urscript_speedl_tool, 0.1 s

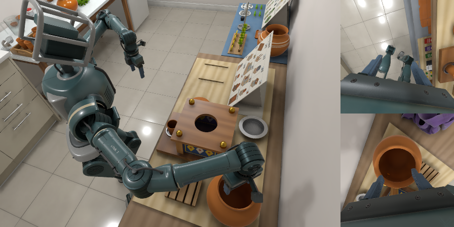R 161 735 265, 0 100 0, -91 0 -42, 74. L -251 751 914, 0 100 -1, 66 0 -75, 78. Base. Camera 955, -7 78 63, 100 9 0

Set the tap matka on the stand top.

speedl(in_tool([0.019, 0.005, 0.105, 0.00, 0.00, 0.00]), a=5) # right
rq_move(83) # right
speedl(in_tool([0.000, 0.000, 0.000, 0.00, 0.00, 0.00]), a=5) # left
rq_move(75) # left
set_base([0.000, 0.000, 0.00])
